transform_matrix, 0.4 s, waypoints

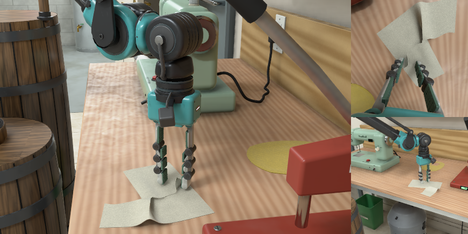R 630 454 24, 0 0 -100, -51 -86 0, 34. Camera 1287 344 392, -92 16 -36, 17 99 0
matrix: 0.860 -0.510 0.000 0.630 -0.510 -0.860 -0.001 0.454 0.000 0.001 -1.000 0.024; gripper: 0.034

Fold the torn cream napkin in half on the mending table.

matrix: 0.859 -0.511 0.001 0.646 -0.511 -0.859 -0.003 0.480 0.002 0.002 -1.000 0.026; gripper: 0.027
